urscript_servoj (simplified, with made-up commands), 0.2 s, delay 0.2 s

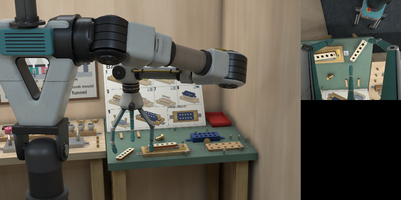R joints 58 59 -83 138 64 -88 8, 379 -190 44, -1 0 -100, 33 94 0, 130, tips 0 -72 200, 62 36 199, -62 36 199. Torso joints 440. Base. Camera -1154 -473 653, 95 13 -27, 13 -99 -3
servoj([1.0114, 1.0272, -1.4489, 2.4104, 1.1094, -1.5446, 0.1364])
rq_move(65)
set_thumb([0.000, -0.072, 0.200])
set_index([0.062, 0.036, 0.199])
set_middle([-0.062, 0.036, 0.199])
set_torso([0.440])
set_base([0.000, 0.000, 0.0000])

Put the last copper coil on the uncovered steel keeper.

servoj([1.0030, 1.0270, -1.4537, 2.4084, 1.0961, -1.5369, 0.1353])
set_thumb([0.000, -0.071, 0.199])
set_base([0.000, 0.000, 0.0002])
